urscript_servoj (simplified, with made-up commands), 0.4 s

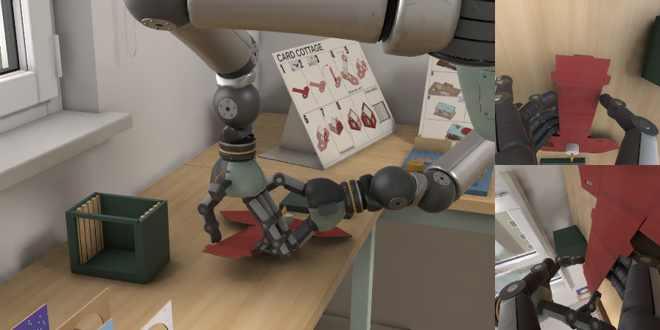R joints 30 27 -93 108 41 -27 -142, 477 112 67, 75 63 -23, -28 -2 -96, 72, tips 0 -46 145, 23 44 147, 0 44 146, -23 44 146. L joints 98 37 -119 112 -65 -3 -4, 466 185 54, 1 0 -100, 97 23 0, 65, tips 0 43 142, 23 -95 135, 0 -40 143, -23 -90 139. Torso joints 725. Base. Camera -248 1003 550, 61 -72 -32, -77 -64 -1
right: servoj([0.5240, 0.4775, -1.6301, 1.8894, 0.7085, -0.4697, -2.4767])
right: rq_move(109)
right: set_thumb([0.000, -0.046, 0.145])
right: set_index([0.023, 0.044, 0.147])
right: set_middle([0.000, 0.044, 0.146])
right: set_ring([-0.023, 0.044, 0.146])
left: servoj([1.7119, 0.6397, -2.0803, 1.9473, -1.1315, -0.0537, -0.0667])
left: rq_move(123)
left: set_thumb([0.000, 0.043, 0.142])
left: set_index([0.023, -0.095, 0.135])
left: set_middle([0.000, -0.040, 0.143])
left: set_ring([-0.023, -0.090, 0.139])
set_torso([0.725])
set_base([0.000, 0.000, 0.0000])

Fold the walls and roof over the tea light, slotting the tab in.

right: rq_move(108)
right: set_index([0.023, 0.045, 0.147])
left: servoj([1.7746, 0.6588, -2.0407, 1.9894, -1.1900, 0.0027, -0.0399])
left: rq_move(75)
left: set_thumb([0.000, 0.055, 0.145])
left: set_index([0.023, -0.101, 0.130])
left: set_middle([0.000, -0.054, 0.147])
left: set_ring([-0.023, -0.101, 0.130])
set_base([0.000, 0.000, 0.0003])
